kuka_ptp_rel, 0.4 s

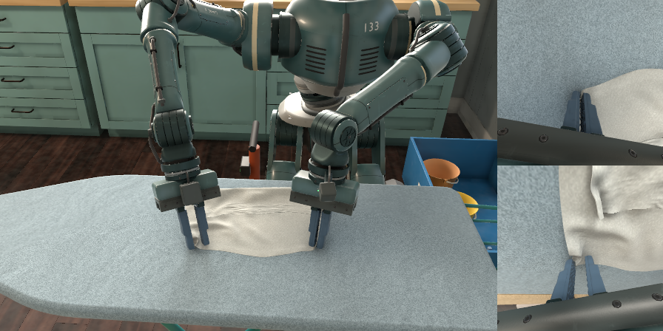R joints -57 146 27 79 139 -35 164, 616 -287 895, 39 21 -90, -48 88 0, 17. L joints 106 -11 -126 48 -59 63 33, 599 -68 894, 24 -7 -97, -31 -95 -1, 4. Torso joints 316. Camera 1232 -136 1484, -82 -7 -56, -8 100 -1

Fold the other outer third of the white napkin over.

R: PTP_REL {A1 0.59, A2 0.24, A3 -0.51, A4 1.24, A5 -0.37, A6 1.04, A7 0.97}
R: GRIP(5.6)
L: PTP_REL {A1 -0.02, A2 -0.71, A3 -0.01, A4 -0.37, A5 -0.04, A6 0.14, A7 0.57}
L: GRIP(0.0)
